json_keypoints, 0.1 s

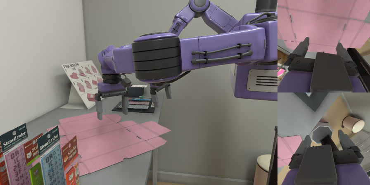R 434 -136 87, -15 -19 -97, -40 -89 24, 94. L 540 197 113, 0 0 -100, -59 -81 0, 94. Base. Camera 183 792 358, 37 -90 -23, -92 -38 -1
{"right": {"points": [451.9, -112.9, 203.5, 456.5, -85.4, 73.6, 410.9, -186.3, 100.7]}, "left": {"points": [540.0, 196.4, 232.9, 506.2, 150.7, 112.8, 573.3, 242.9, 113.0]}, "base": [0.0, 0.0, 0.000]}

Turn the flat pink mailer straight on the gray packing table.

{"right": {"points": [439.9, -44.0, 213.9, 460.1, -8.2, 87.6, 402.9, -105.7, 102.3]}, "left": {"points": [539.8, 196.3, 233.2, 506.1, 150.6, 113.1, 573.2, 242.7, 113.3]}}
